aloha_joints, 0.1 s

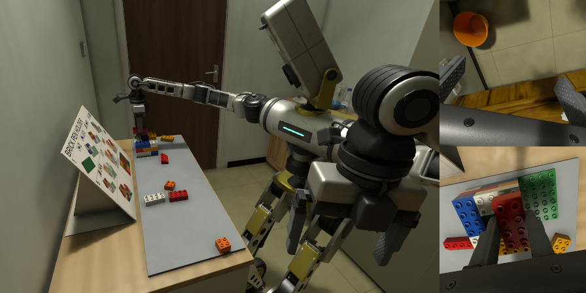R joints 68 82 -56 64 -98 100 -7, 366 -630 918, 0 0 -100, -22 -97 0, 30. L joints 129 59 -103 99 -66 107 -90, 400 300 1075, 0 0 -100, -75 66 0, 110. Torso joints 333. Base. Camera 677 380 1331, -55 -71 -43, -81 59 6
[2.259, 1.029, -1.801, 1.733, -1.157, 1.874, -1.571, 1.00, 1.195, 1.439, -0.970, 1.121, -1.714, 1.752, -0.121, 0.28, 0.333, 0.000, 0.000, 0.000]

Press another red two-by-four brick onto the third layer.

[2.259, 1.029, -1.801, 1.733, -1.157, 1.874, -1.571, 1.00, 1.161, 1.446, -0.983, 1.128, -1.694, 1.711, -0.117, 0.01, 0.333, 0.000, 0.000, 0.000]
